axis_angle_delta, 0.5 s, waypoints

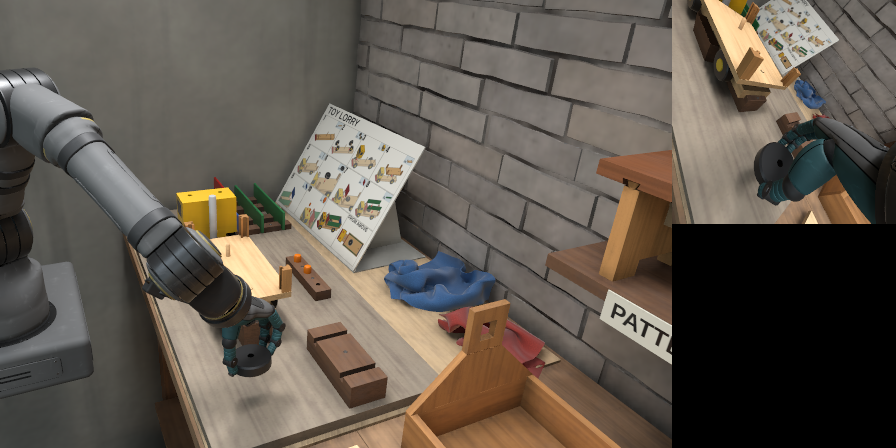R 361 -329 97, 1 0 -100, 91 41 1, 50, tips 12 7 104, 20 69 105, 5 69 105. Camera 147 -914 576, 45 79 -41, 88 -47 6

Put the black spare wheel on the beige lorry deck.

position: 2.3 10.9 7.8; rotation: 0.03 0.01 1.00 7.6; gripper: 3.5; thumb: 0.0 0.7 0.0; index: -0.1 -0.4 0.0; middle: 0.0 -0.3 -0.1
